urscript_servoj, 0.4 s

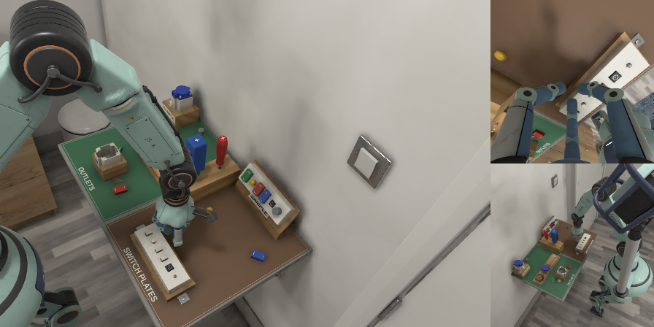R joints 10 26 122 2 25 154, 388 -72 874, -1 -1 -100, -97 -26 1, 22, tips 0 -20 146, 16 9 146, -16 9 145. Torso joints 285. Base. Camera 164 -578 1776, 42 53 -74, 86 -49 14
servoj([0.1687, 0.4582, 2.1223, 0.0316, 0.4397, 2.6851])
rq_move(216)
set_thumb([0.000, -0.020, 0.146])
set_index([0.016, 0.009, 0.146])
set_middle([-0.016, 0.009, 0.145])
set_torso([0.285])
set_base([0.000, 0.000, 0.0000])

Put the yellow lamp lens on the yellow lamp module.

servoj([0.0547, 0.6004, 1.8248, 0.0103, 0.5854, 2.5580])
rq_move(202)
set_thumb([0.000, -0.023, 0.147])
set_index([0.020, 0.012, 0.147])
set_middle([-0.020, 0.012, 0.147])
